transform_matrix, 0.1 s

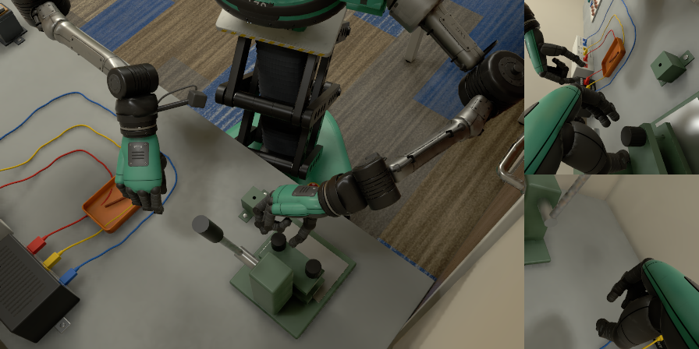R 549 -36 156, 6 2 -100, 93 35 7, 14, tips 15 27 124, 15 67 125, 6 44 74, -9 40 66, -21 39 59. L 530 187 132, 45 -16 -88, 18 98 -9, 39, tips 15 -19 125, 24 -74 126, 6 -73 125, -10 -40 66, -21 -39 60. Base. Camera 853 309 958, -45 -20 -87, -35 94 -4
right matrix: -0.350 0.935 0.063 0.549 0.937 0.349 0.024 -0.036 0.000 0.067 -0.998 0.156; gripper: 0.014; thumb: 0.015 0.027 0.124; index: 0.015 0.067 0.125; middle: 0.006 0.044 0.074; ring: -0.009 0.040 0.066; little: -0.021 0.039 0.059
left matrix: -0.875 0.181 0.449 0.530 0.119 0.980 -0.162 0.187 -0.469 -0.089 -0.879 0.132; gripper: 0.039; thumb: 0.015 -0.019 0.125; index: 0.024 -0.074 0.126; middle: 0.006 -0.073 0.125; ring: -0.010 -0.040 0.066; little: -0.021 -0.039 0.060
base: 0.000 0.000 0.000

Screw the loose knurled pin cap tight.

right matrix: -0.350 0.935 0.063 0.549 0.937 0.349 0.023 -0.036 0.000 0.067 -0.998 0.156; ring: -0.009 0.040 0.065
left matrix: -0.876 -0.079 0.475 0.530 -0.112 0.993 -0.041 0.186 -0.469 -0.089 -0.879 0.131; gripper: 0.038; thumb: 0.015 -0.019 0.124; index: 0.024 -0.072 0.126; middle: 0.006 -0.072 0.125; ring: -0.010 -0.041 0.066
